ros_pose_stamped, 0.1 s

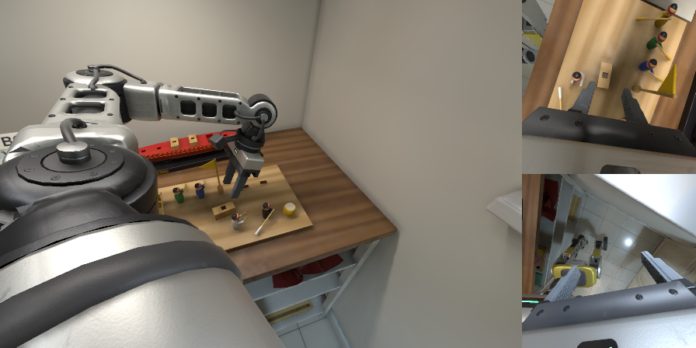R 280 -210 404, 0 0 -100, 30 -95 0, 110. L 265 408 103, -40 9 -91, 23 97 -1, 48. Base. Head 52 42. Camera 92 66 480, 47 59 -66, 78 -62 0
right_pose: {position: {x: 0.2796, y: -0.2103, z: 0.4044}, orientation: {x: 0.989, y: 0.151, z: 0.000, w: 0.001}}
right_gripper: {position: 0.1100}
left_pose: {position: {x: 0.2651, y: 0.4085, z: 0.1029}, orientation: {x: -0.114, y: -0.971, z: -0.022, w: 0.210}}
left_gripper: {position: 0.0480}
base: {forward: 0.0000, left: 0.0000, turn_left: 0.000}
head: {pan: 0.900, tilt: 0.726}

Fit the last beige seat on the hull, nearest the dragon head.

right_pose: {position: {x: 0.2796, y: -0.2102, z: 0.4044}, orientation: {x: 0.989, y: 0.151, z: 0.000, w: 0.001}}
left_pose: {position: {x: 0.2527, y: 0.4007, z: 0.0858}, orientation: {x: -0.093, y: -0.971, z: -0.019, w: 0.218}}
